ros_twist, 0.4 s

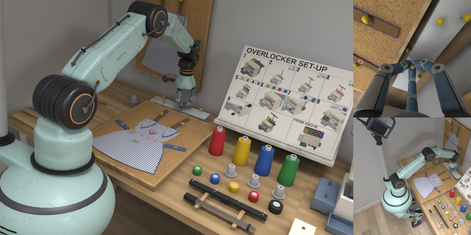R 613 -13 25, -1 0 -100, 100 -3 -1, 6, tips 0 -10 146, 10 7 146, -10 6 147. Base. Camera -525 -574 668, 78 40 -49, 50 -86 9

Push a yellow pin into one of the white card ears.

twist: {linear: {x: -0.003, y: -0.005, z: 0.001}, angular: {x: 0.22, y: -0.07, z: 0.00}}
gripper: {position: 0.000}
thumb: {thumb_x: 0.000, thumb_y: 0.000, thumb_z: 0.000}
index: {index_x: 0.000, index_y: 0.000, index_z: 0.000}
middle: {middle_x: 0.000, middle_y: 0.000, middle_z: 0.000}
cmd_vel: {linear: {x: 0.000, y: 0.000}, angular: {z: 0.000}}
